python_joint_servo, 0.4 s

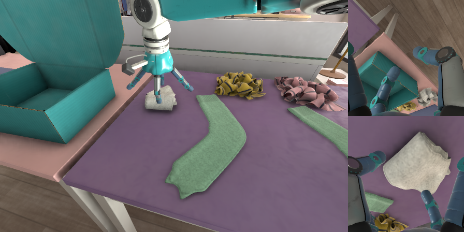R joints 75 12 -70 50 66 -78 66, 575 -46 873, 16 -3 -99, 96 -21 17, 71, tips 0 -43 123, 94 0 110, 0 42 123, -92 0 112. L joints 68 77 -38 144 111 -101 65, 267 266 1101, 1 1 -100, -94 33 -1, 30, tips 0 22 123, 95 0 110, 0 -21 123, -93 0 111. Torso joints 489. Base. Head -10 38. Camera 161 -15 1095, 78 -14 -62, -17 -98 0
right.servo_j([1.306, 0.204, -1.226, 0.878, 1.152, -1.357, 1.144])
right.gripper.move(0.071)
right.move_thumb(0.000, -0.043, 0.123)
right.move_index(0.094, 0.000, 0.110)
right.move_middle(0.000, 0.042, 0.123)
right.move_ring(-0.092, 0.000, 0.112)
left.servo_j([1.184, 1.348, -0.663, 2.510, 1.940, -1.762, 1.135])
left.gripper.move(0.030)
left.move_thumb(0.000, 0.022, 0.123)
left.move_index(0.095, 0.000, 0.110)
left.move_middle(0.000, -0.021, 0.123)
left.move_ring(-0.093, 0.000, 0.111)
torso.move(0.489)
base.move(0.000, 0.000, 0.000)
head.move(-0.176, 0.662)

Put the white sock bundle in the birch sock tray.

right.servo_j([1.302, 0.140, -1.226, 0.746, 1.148, -1.312, 1.084])
right.gripper.move(0.072)
right.move_index(0.097, 0.000, 0.107)
right.move_middle(0.000, 0.043, 0.123)
right.move_ring(-0.096, 0.000, 0.108)
left.servo_j([1.184, 1.348, -0.663, 2.510, 1.940, -1.762, 1.136])
left.move_index(0.097, 0.000, 0.108)
left.move_ring(-0.096, 0.000, 0.108)
head.move(-0.173, 0.662)
